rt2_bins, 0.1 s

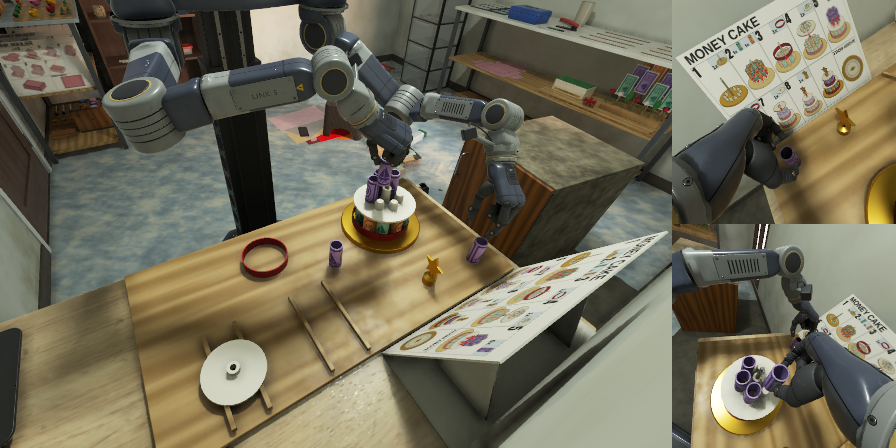R 499 139 231, -19 19 -96, 62 79 3, 13, tips 15 28 124, 15 65 125, 7 45 63, -10 43 56, -22 42 51. L 674 293 120, -2 -27 -96, -98 18 -3, 28, tips 15 -17 124, 15 -77 125, 6 -44 74, -10 -40 66, -21 -39 59. Base. Camera 946 -282 607, -60 40 -69, 52 85 5

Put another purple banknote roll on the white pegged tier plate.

0 128 128 128 128 127 128 255 128 128 128 128 128 128 128 128 128 128 128 128 128 128 128 132 130 127 128 128 128 179 128 128 128 128 128 128 128 128 128 128 128 128 128 128 128 128 128 128
